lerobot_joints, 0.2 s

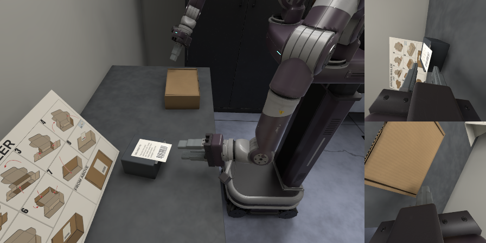R joints 11 47 18 92 -93 -31 -48, 554 -166 149, 40 44 -81, 56 58 59, 0. L joints 48 51 67 52 -62 -72 -81, 493 384 100, 95 -20 -24, -23 5 -97, 37. Torso joints 780. Base. Camera 488 825 604, 2 -75 -66, -100 -2 0
{"right_j1.pos": 10.7, "right_j2.pos": 47.2, "right_j3.pos": 18.1, "right_j4.pos": 92.2, "right_j5.pos": -92.7, "right_j6.pos": -30.6, "right_j7.pos": -48.2, "right_grip.pos": 0, "left_j1.pos": 47.6, "left_j2.pos": 51.5, "left_j3.pos": 66.9, "left_j4.pos": 52.4, "left_j5.pos": -61.7, "left_j6.pos": -71.9, "left_j7.pos": -81.5, "left_grip.pos": 39, "t1.pos": 779.7, "forward.pos": 0.0, "left.pos": 0.0, "turn_left.pos": 0.0}

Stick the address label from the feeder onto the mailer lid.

{"right_j1.pos": 10.7, "right_j2.pos": 47.3, "right_j3.pos": 18.0, "right_j4.pos": 92.1, "right_j5.pos": -92.8, "right_j6.pos": -30.6, "right_j7.pos": -48.0, "right_grip.pos": 0, "left_j1.pos": 45.1, "left_j2.pos": 63.6, "left_j3.pos": 62.3, "left_j4.pos": 43.1, "left_j5.pos": -58.8, "left_j6.pos": -76.5, "left_j7.pos": -80.5, "left_grip.pos": 37, "t1.pos": 779.7, "forward.pos": 0.0, "left.pos": 0.0, "turn_left.pos": 0.0}
